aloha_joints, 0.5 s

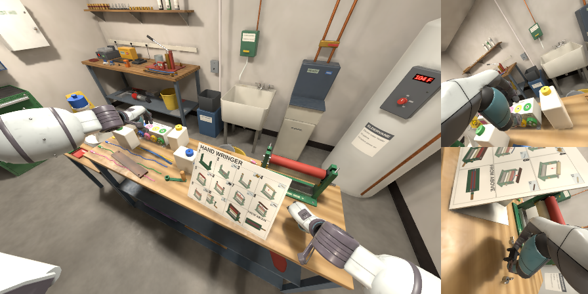R joints 5 60 -32 137 1 -66 26, 441 -293 54, 22 -40 -89, 88 48 0, 14, tips 21 34 153, 23 82 155, 9 54 80. L joints 79 80 -79 109 28 -40 68, 722 507 267, 37 6 -93, -92 -13 -37, 28, tips 22 -34 153, 33 -82 155, 9 -82 155. Torso joints 544. Base. Camera 142 13 727, 71 12 -69, 16 -99 0
[1.375, 1.400, -1.384, 1.896, 0.493, -0.698, 1.179, 0.23, 0.022, -0.034, 0.153, 0.033, -0.082, 0.155, 0.009, -0.082, 0.155, 0.089, 1.054, -0.558, 2.384, 0.018, -1.153, 0.456, 0.11, 0.021, 0.034, 0.153, 0.023, 0.082, 0.155, 0.009, 0.054, 0.080, 0.544, 0.000, 0.000, 0.000]

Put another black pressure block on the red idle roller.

[1.375, 1.399, -1.385, 1.895, 0.494, -0.698, 1.179, 0.24, 0.021, -0.033, 0.153, 0.034, -0.082, 0.155, 0.009, -0.082, 0.154, 0.236, 1.110, -0.545, 2.370, 0.255, -1.086, 0.318, 0.00, 0.024, 0.062, 0.144, 0.028, 0.053, 0.144, 0.009, 0.055, 0.080, 0.544, 0.000, 0.000, 0.000]
